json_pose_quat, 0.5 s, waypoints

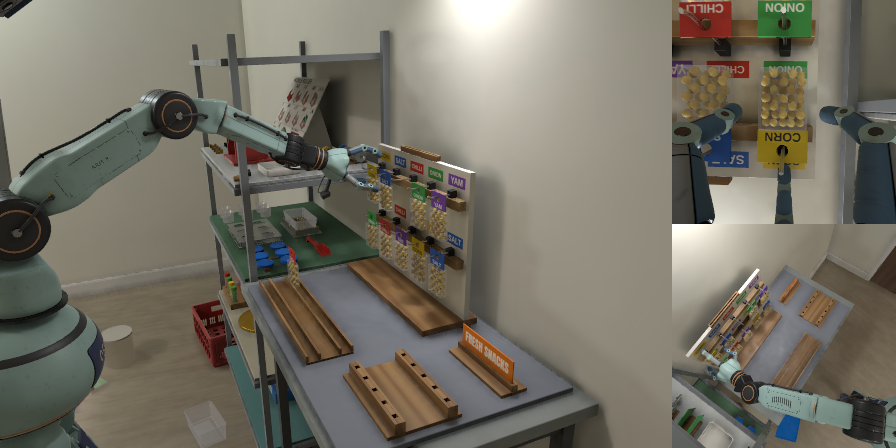R 842 211 309, 93 -4 -37, 22 87 45, 99, tips 0 -60 146, 46 26 146, -51 30 147. Base. Camera 224 -1073 636, 35 88 -31, 93 -38 -4
{"arm": {"position": [0.842, 0.211, 0.309], "rotation": [0.545, 0.226, 0.797, 0.128], "gripper": 0.099, "thumb": [0.000, -0.060, 0.146], "index": [0.046, 0.026, 0.146], "middle": [-0.051, 0.030, 0.147]}, "base": [0.000, 0.000, 0.000]}

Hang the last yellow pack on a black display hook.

{"arm": {"gripper": 0.089, "thumb": [0.000, -0.049, 0.146], "index": [0.043, 0.025, 0.147]}}
